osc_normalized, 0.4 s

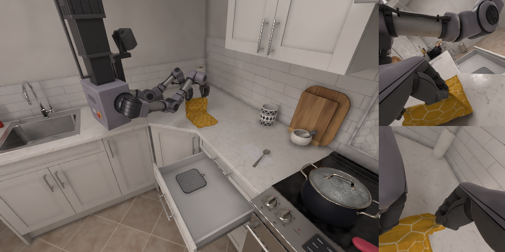R 725 -124 445, 0 0 -100, 89 46 0, 0, tips 13 40 125, 21 51 126, 5 51 125, -11 47 122, -28 48 109. L 586 -77 445, -14 -31 -94, 21 92 -33, 0, tips 14 -38 125, 21 -51 126, 5 -52 125, -11 -47 122, -28 -49 109. Base. Camera -342 -1088 1052, 58 62 -53, 72 -70 -3

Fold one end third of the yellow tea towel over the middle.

[-0.001, -0.018, 0.032, 0.000, 0.000, 0.000, 1.00, 0.000, 0.000, 0.000, 0.000, 0.000, 0.000, 0.000, 0.000, 0.000, 0.000, 0.000, 0.000, 0.000, 0.000, 0.000, -0.012, -0.014, 0.036, -0.027, -0.006, 0.006, 1.00, 0.000, 0.000, 0.000, 0.000, 0.000, 0.000, 0.000, 0.000, 0.000, 0.000, 0.000, 0.000, 0.000, 0.000, 0.000, 0.000, 0.000, 0.000]
